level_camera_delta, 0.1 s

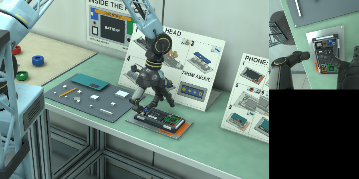R 69 918 1462, -14 98 -12, 72 18 67, 24, tips 0 -24 158, 30 124 157, 0 23 160, -30 124 157. Camera 975, 2 49 87, 100 -3 0

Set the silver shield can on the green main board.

R463499521502463499499t500500500i500500500m500499500r500500500
